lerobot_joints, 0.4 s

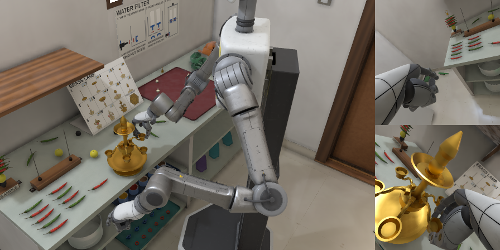R joints 27 17 -72 109 -6 -101 88, 470 0 146, -2 -3 -100, 98 -19 -1, 27, tips 15 30 133, 27 72 134, 6 73 135, -11 46 61. L joints -31 39 19 126 39 -63 12, 344 562 204, 0 0 -100, -99 -17 0, 0, tips 27 -85 102, 31 -119 131, 6 -43 70, -11 -41 64. Torso joints 915. Base. Camera 26 1246 1189, 14 -79 -60, -98 -20 2
{"right_j1.pos": 27.0, "right_j2.pos": 16.7, "right_j3.pos": -72.5, "right_j4.pos": 109.1, "right_j5.pos": -6.5, "right_j6.pos": -101.2, "right_j7.pos": 87.7, "right_grip.pos": 26, "right_thumb_x.pos": 15.2, "right_thumb_y.pos": 29.6, "right_thumb_z.pos": 133.4, "right_index_x.pos": 27.0, "right_index_y.pos": 72.4, "right_index_z.pos": 134.4, "right_middle_x.pos": 6.2, "right_middle_y.pos": 73.2, "right_middle_z.pos": 134.5, "right_ring_x.pos": -10.6, "right_ring_y.pos": 46.3, "right_ring_z.pos": 60.7, "left_j1.pos": -31.0, "left_j2.pos": 38.9, "left_j3.pos": 19.5, "left_j4.pos": 126.1, "left_j5.pos": 38.5, "left_j6.pos": -63.0, "left_j7.pos": 12.0, "left_grip.pos": 0, "left_thumb_x.pos": 27.2, "left_thumb_y.pos": -85.2, "left_thumb_z.pos": 101.9, "left_index_x.pos": 31.4, "left_index_y.pos": -118.5, "left_index_z.pos": 131.4, "left_middle_x.pos": 5.6, "left_middle_y.pos": -43.3, "left_middle_z.pos": 70.1, "left_ring_x.pos": -10.6, "left_ring_y.pos": -40.7, "left_ring_z.pos": 63.8, "t1.pos": 914.7, "forward.pos": 0.0, "left.pos": 0.0, "turn_left.pos": 0.0}

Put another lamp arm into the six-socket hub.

{"right_j1.pos": 28.4, "right_j2.pos": 15.4, "right_j3.pos": -72.9, "right_j4.pos": 108.1, "right_j5.pos": -5.5, "right_j6.pos": -104.7, "right_j7.pos": 86.4, "right_grip.pos": 11, "right_thumb_x.pos": 14.2, "right_thumb_y.pos": 56.4, "right_thumb_z.pos": 124.5, "right_index_x.pos": 23.6, "right_index_y.pos": 59.5, "right_index_z.pos": 130.5, "right_middle_x.pos": 6.3, "right_middle_y.pos": 60.2, "right_middle_z.pos": 129.5, "right_ring_x.pos": -10.6, "right_ring_y.pos": 46.3, "right_ring_z.pos": 60.6, "left_j1.pos": -31.1, "left_j2.pos": 38.9, "left_j3.pos": 19.5, "left_j4.pos": 126.3, "left_j5.pos": 38.4, "left_j6.pos": -63.0, "left_j7.pos": 12.1, "left_grip.pos": 0, "left_thumb_x.pos": 26.9, "left_thumb_y.pos": -84.7, "left_thumb_z.pos": 102.7, "left_index_x.pos": 31.2, "left_index_y.pos": -117.9, "left_index_z.pos": 131.4, "left_middle_x.pos": 6.3, "left_middle_y.pos": -43.0, "left_middle_z.pos": 68.8, "left_ring_x.pos": -10.6, "left_ring_y.pos": -40.6, "left_ring_z.pos": 64.5, "t1.pos": 914.9, "forward.pos": 0.0, "left.pos": 0.0, "turn_left.pos": 0.0}
